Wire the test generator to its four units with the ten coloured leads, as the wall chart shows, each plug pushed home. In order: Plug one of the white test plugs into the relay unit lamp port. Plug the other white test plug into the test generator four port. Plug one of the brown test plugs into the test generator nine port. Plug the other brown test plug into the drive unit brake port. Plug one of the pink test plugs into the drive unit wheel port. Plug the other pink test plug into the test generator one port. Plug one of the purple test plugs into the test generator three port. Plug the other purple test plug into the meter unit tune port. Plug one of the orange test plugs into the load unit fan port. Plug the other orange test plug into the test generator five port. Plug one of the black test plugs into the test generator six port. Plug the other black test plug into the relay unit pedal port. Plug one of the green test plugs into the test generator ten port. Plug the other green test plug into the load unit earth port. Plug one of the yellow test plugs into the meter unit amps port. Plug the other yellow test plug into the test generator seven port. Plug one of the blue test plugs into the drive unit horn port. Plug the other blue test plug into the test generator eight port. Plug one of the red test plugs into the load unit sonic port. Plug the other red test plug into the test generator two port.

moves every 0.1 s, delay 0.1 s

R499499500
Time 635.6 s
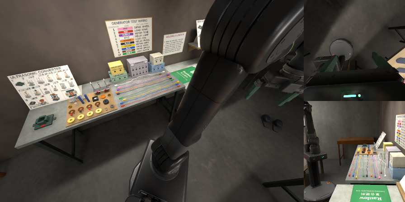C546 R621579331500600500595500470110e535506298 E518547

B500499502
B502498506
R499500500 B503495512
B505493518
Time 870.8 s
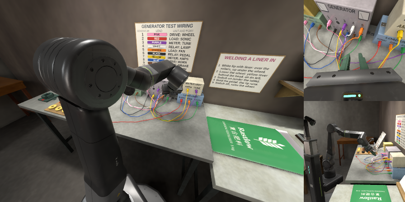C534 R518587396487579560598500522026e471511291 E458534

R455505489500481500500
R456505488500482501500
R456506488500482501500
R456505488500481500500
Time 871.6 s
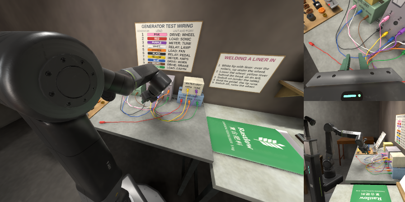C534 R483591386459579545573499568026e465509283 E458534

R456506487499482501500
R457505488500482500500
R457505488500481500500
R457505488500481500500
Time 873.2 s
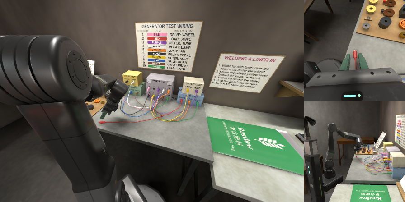C534 R421607369439579496494501600026e458510292 E458534

hold
hold
hold
R495507500
R490515499
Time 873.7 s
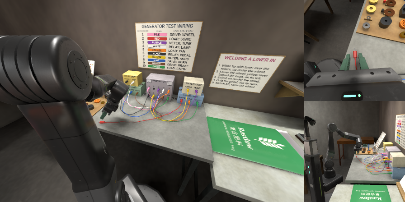C534 R421608369439579496494500600026e457511293 E458534

R489521499
R492524499
R496522499500501500500
R498515499
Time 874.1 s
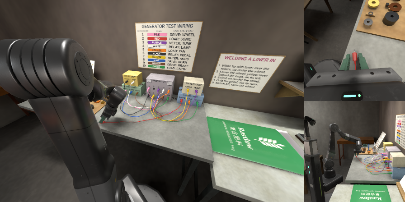C534 R417618369439579496494501600026e456512298 E458534

R500508499
hold
hold
R500499499501500500474
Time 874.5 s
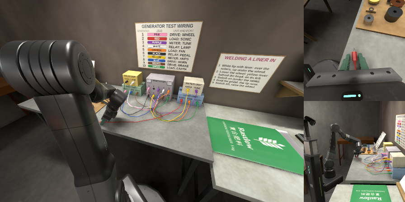C534 R417620369439579496495501600026e455512300 E458534

hold
R500499499500500500500
hold
hold
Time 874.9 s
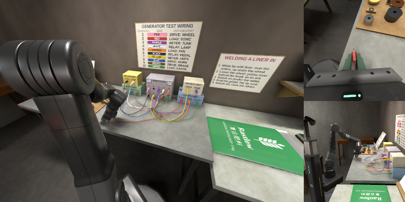C534 R417620368439579496495500600015e455512299 E458534

hold
R500498500
R502491501500501500500
R505484503500503500500
R512484508500508500500
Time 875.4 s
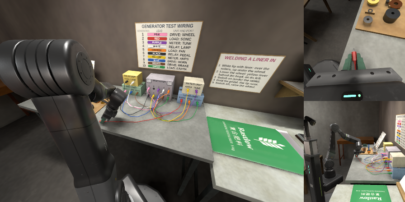C534 R418616369439579498497500600015e456512297 E458534

R519487513500513500500
R525487518500516500500
R528487520500518500500
R529487521500519500500
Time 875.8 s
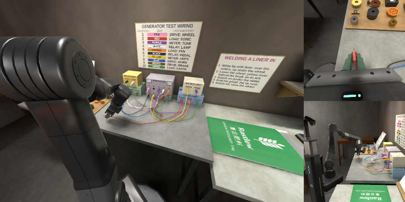C534 R428611377439579511520501598015e459511293 E458534

R530487521501519500500
R530488521501519499500
R530488520500519499500
R529488520500519500500
